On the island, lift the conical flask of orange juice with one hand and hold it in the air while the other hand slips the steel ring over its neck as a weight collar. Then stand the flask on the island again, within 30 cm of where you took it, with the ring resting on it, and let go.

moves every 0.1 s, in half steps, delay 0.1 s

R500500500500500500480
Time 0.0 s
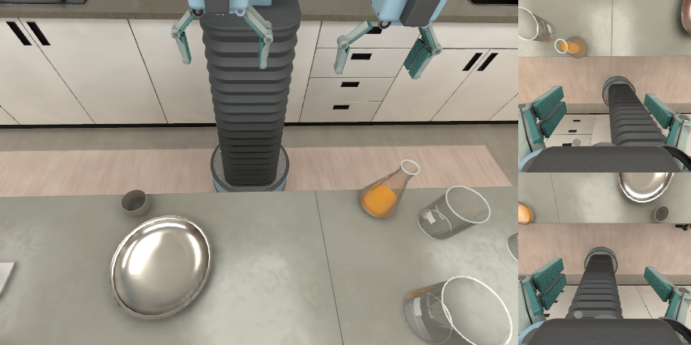C557 R486567351500600500400500496120e466529404 L552567347500600499400500496120e550529404

R497504497 L501504497
R492510490497500499500e496516491 L506512493496500501500e504516494
R484522474495500498500e489540487 L512528482493502505500e512536493
R475540458490500495500 L521548471490502508500e519546488
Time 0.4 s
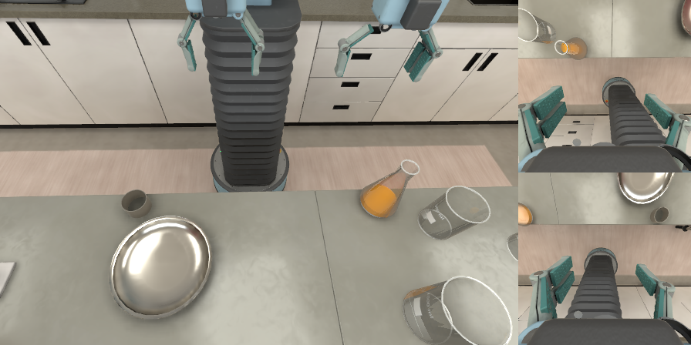C557 R484569349501600498400501496100e464532403 L553570345498600497400498496120e551532403

R463554444486502497500 L532564460484502508500
R453570439484502498500 L540580454478502511500
R443576441480502499500 L544586459473502508500
R433580449478500500500 L544586474470502505500
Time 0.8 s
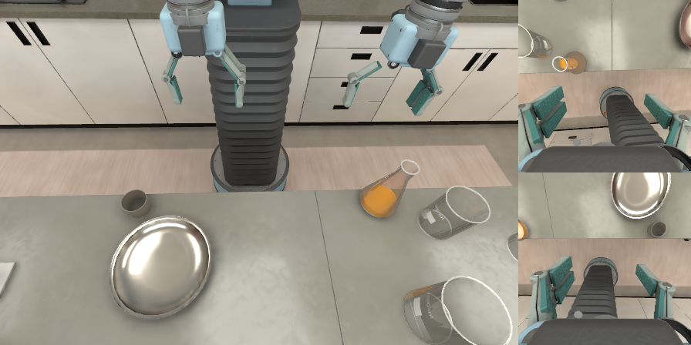C557 R475582337503599488400503497100e459546399 L561585337492598484400491498120e558550402

R426580464477502500500 L539576496468502502500
R420578482475502501500 L535568514467502498500
R418576499471502503500 L532562533466500496500
R413574514469504503500 L531560548465500492500
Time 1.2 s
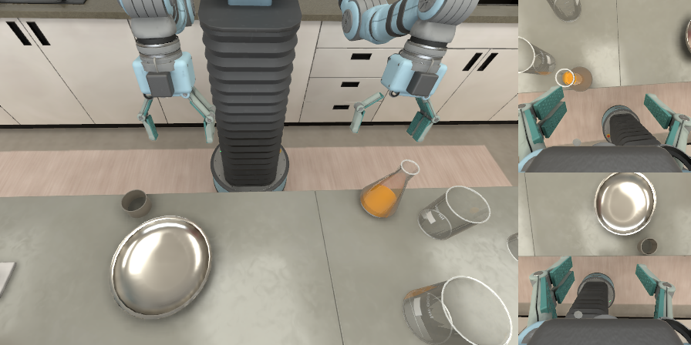C557 R459598332503595470400502497100e451573401 L568600338492592461400492502120e565580410

R414572522467504502500 L532560554466500490500
R413572525467502502500 L530562555466500490500
R415574520467502502500 L530568549464502490500
R418576510467502504500 L530572540464504490500
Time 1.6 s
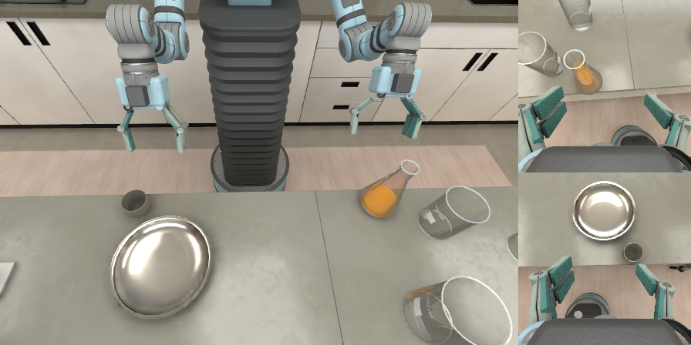C557 R442613336502586448400501498100e439598415 L575612349499579439400501503120e575603432

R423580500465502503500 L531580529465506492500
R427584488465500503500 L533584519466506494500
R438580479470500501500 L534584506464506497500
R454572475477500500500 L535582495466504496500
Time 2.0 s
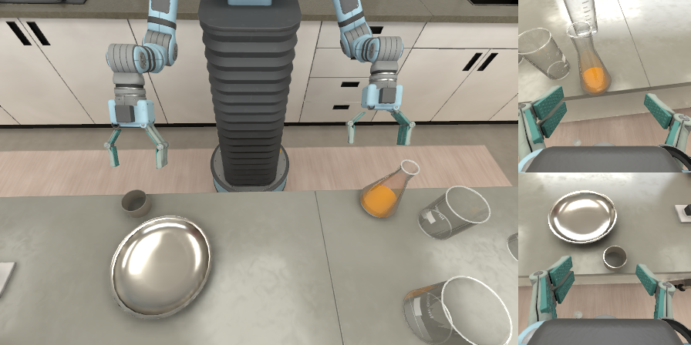C557 R427629334501572430400500498100e426610430 L581629353499562422400507507120e582611455

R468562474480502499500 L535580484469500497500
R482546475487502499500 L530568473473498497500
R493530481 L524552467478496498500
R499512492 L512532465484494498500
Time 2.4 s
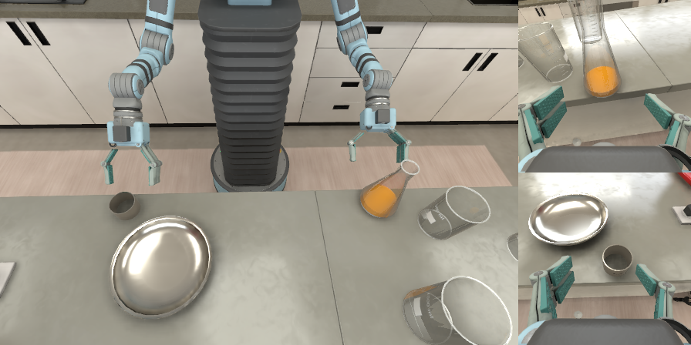C557 R422640329501565424400500499100e424611433 L587642349499546411401509506120e579614459

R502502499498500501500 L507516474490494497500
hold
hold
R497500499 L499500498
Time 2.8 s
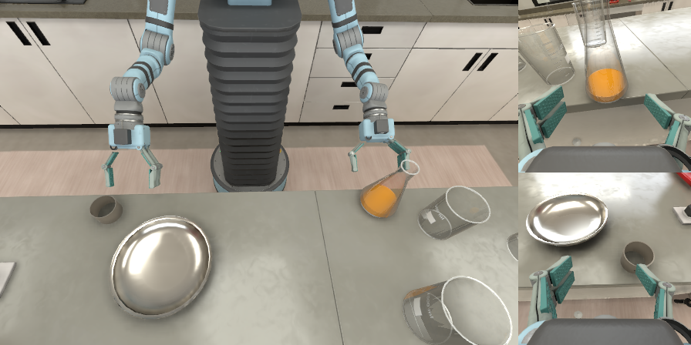C557 R422640329501564423400500499100e424611433 L587644345502542409401511503120e577615457

R488500496498504501500 L499500498
R476500492496508500500
R457498489494514500500
R439498485492518501500
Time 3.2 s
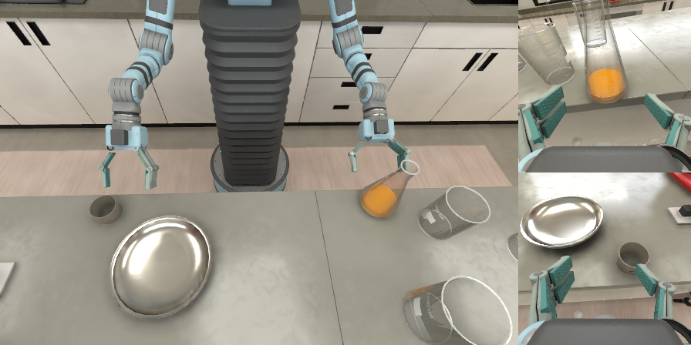C557 R417640327497562422400500504100e422610432 L587644345502542409401511503120e576615457

R439498487492516501500
R453498490492514501500
R474498495
R491498499498504501500
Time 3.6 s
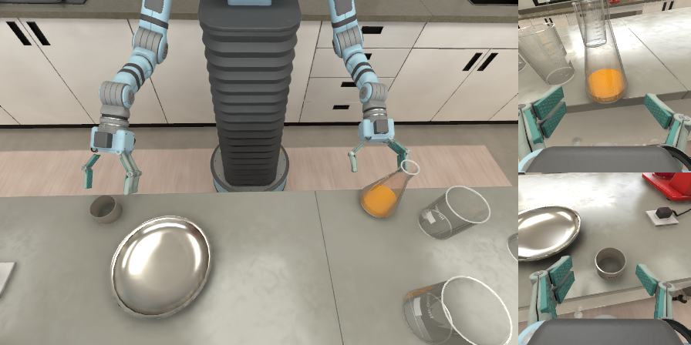C557 R408640325489558419401500513100e420609432 L587644345502542409401511503120e576615457

hold
R500500500
hold
hold
R498506494 L499500492
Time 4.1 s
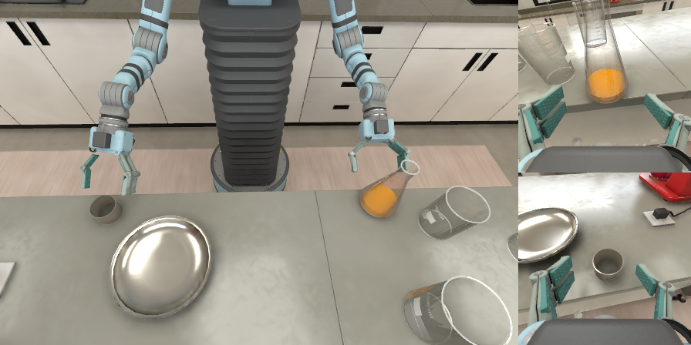C557 R408640325489558419401500514100e420609432 L587644345502542409401511503120e576615456

R496512489 L500500483
R492522479498502501500 L502502465
R487530473 L501502452
R489532472 L500502444
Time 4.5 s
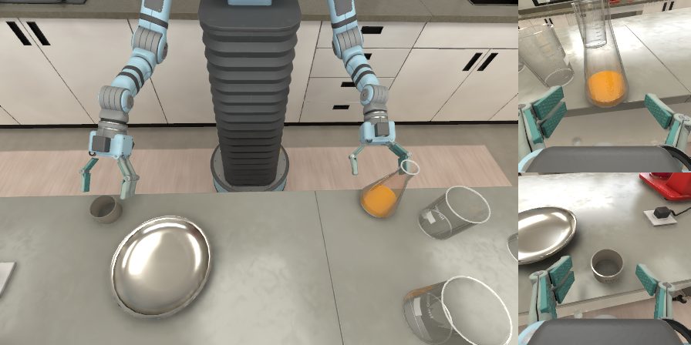C557 R406643322488557419401500515100e421606427 L588645340502542409401511503120e574613449

R492530473500502500500 L498502445
R495524481 L498502451
R498516488500502500500 L498502462
R498506494 L500500472
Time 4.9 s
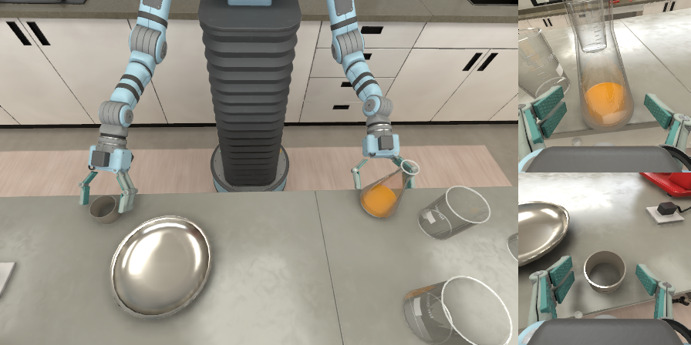C557 R405649317487557419401500516100e423602421 L587645329502542409401511503120e571609438

L501500480
L502500489
L500500496
hold
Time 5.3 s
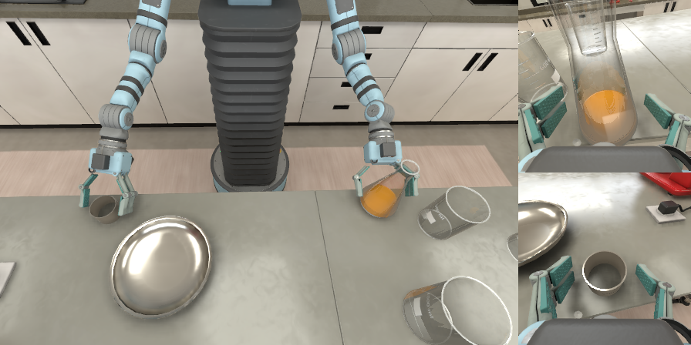C557 R405649317487557419401500516100e423601421 L587645326502542409401511503120e570607434

hold
R500500500500500500460 L500500500500500500460
R500500500498500501460 L500500500500500500460
R500500500500500500460 L500500500500500500460
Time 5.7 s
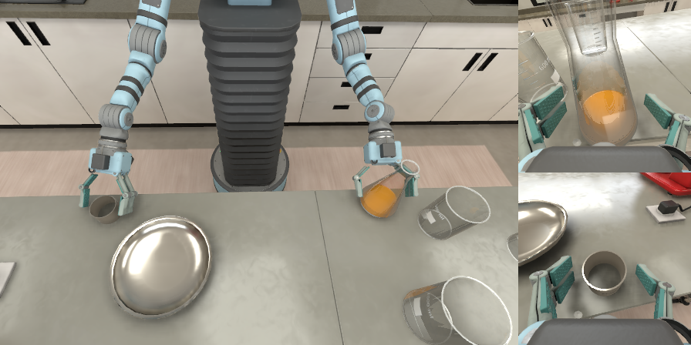C557 R405649317487557419401500516094e423601420 L587645326502542409401511502113e570607434

R501500502500500500460 L501500502500500500460
R501500502500500500477 L501500502500500500472
hold
R500498500 L500498500
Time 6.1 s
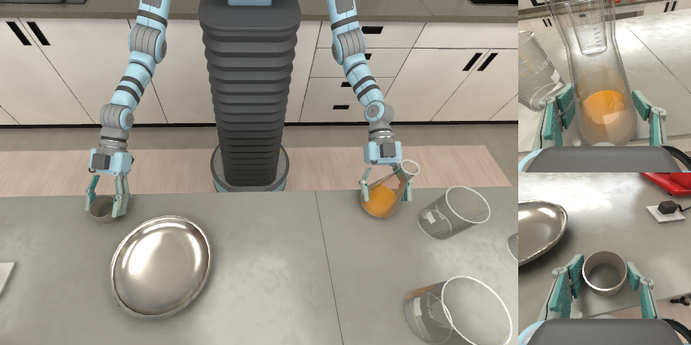C557 R405649317487557419401500516067e423601421 L587645326502542409401511502088e570607434

R499488498500498500500 L499492498500502500500
R501474497500496500500 L497482499500506500500
R506448498500490500500 L487464499498510501500
R513422499500484500500 L468452502498516501500
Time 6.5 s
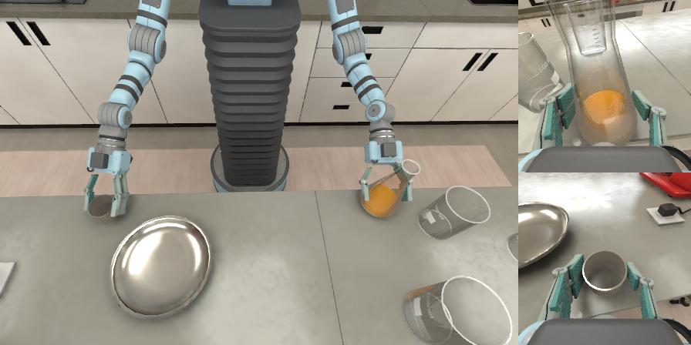C557 R405646316488558419401500514067e422602422 L587644325500543410401511505088e572607435

R525402503500476500500 L442442501500524500500
R536394505498472501500 L419444501500530500500
R549392505498466501500 L397450501498534501500
R560398505499464498500 L384460500498536501500
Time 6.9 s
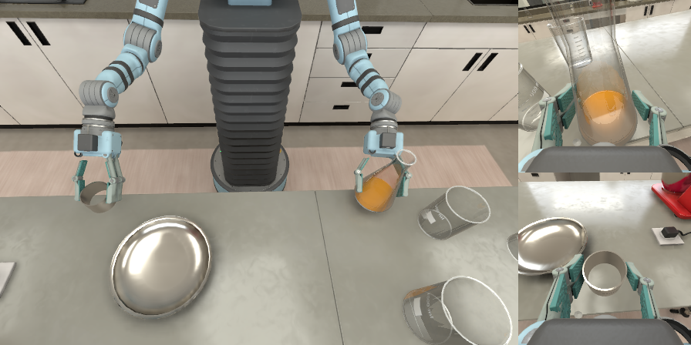C557 R411626317501557418400499498067e417601423 L574633325485543411403511521088e570608435

R571404505499464498500 L380470499498540501500
R578410506499464498500 L380476499499540503500
R587414509500462500500 L375480499499542503500
R593420509500460500500 L375484499501542502500
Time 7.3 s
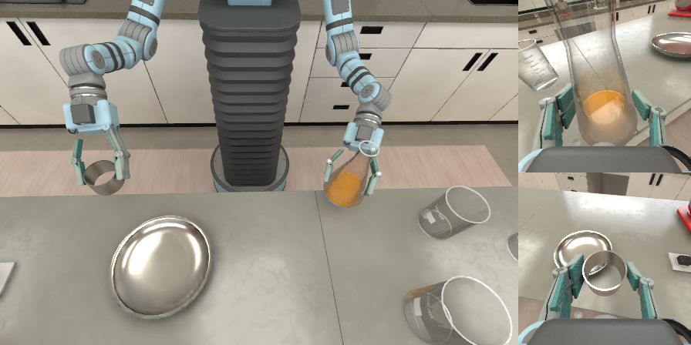C557 R425607318521557421404499474067e418597419 L550628325462542418412511546088e562607431

R596428510499460498500 L378488500501542502500
R598432509501460497500 L380490499500542500500
R604438509501460497500 L384492500500540500500
R611442509501460497500 L393494501500536500500
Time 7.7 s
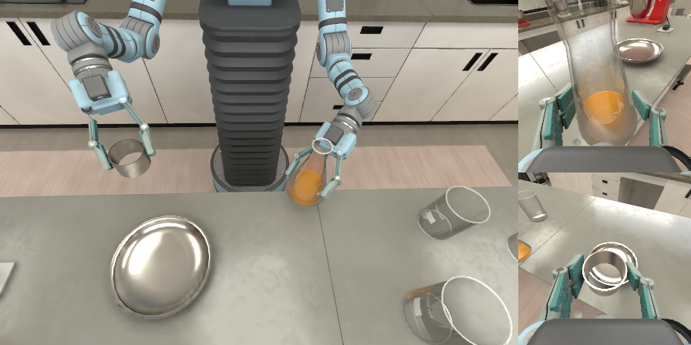C557 R445593320542558430414499449067e425591411 L525626324440542432429511570088e553601422

R611448511501462497500 L411494502501530502500
R614452512501462497500 L425494505501524502500
R616460511499462498500 L446494504500516500500
R618464512499462498500 L461494504500512500500
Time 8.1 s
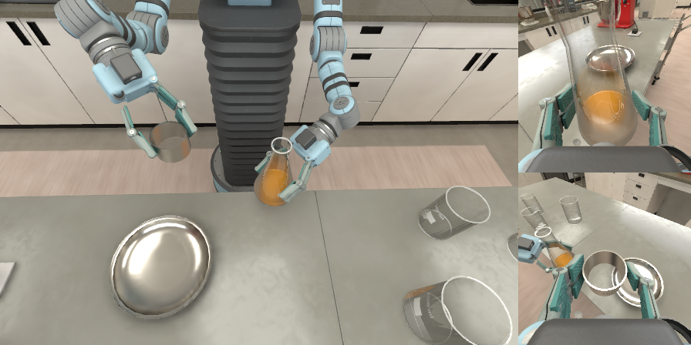C557 R467584322559558444430501428067e436582404 L508626324428542445444510582088e547594415

R619468514499462498500 L478496504
R617476515499464498500
R606484515497470499500
R594490515497474499500
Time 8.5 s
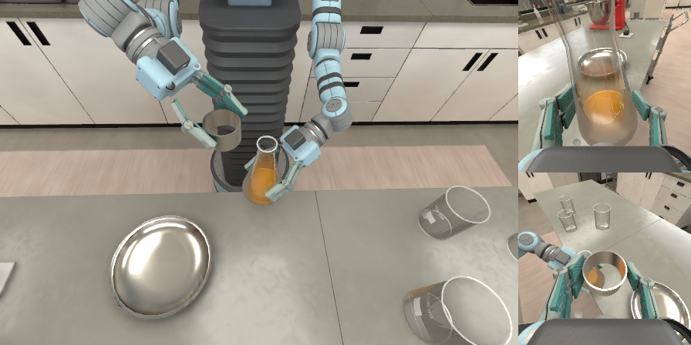C557 R491579324572557461451501413067e448572400 L504625325426542448447510584088e546592414

R569496512498482501500
R549498509500486500500
R528498506
hold
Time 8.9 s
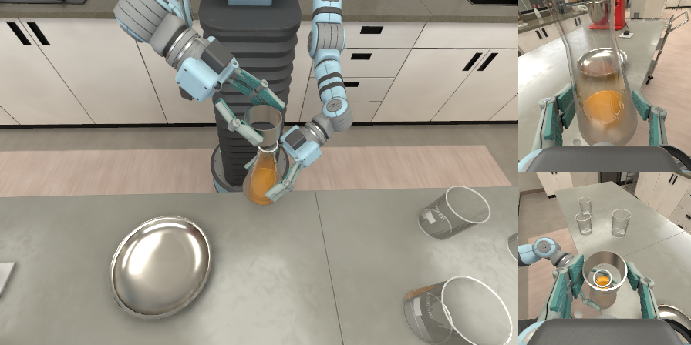C557 R504578326576557470463500407067e453567399 L504625325426542448447510584088e546592414

hold
hold
hold
hold
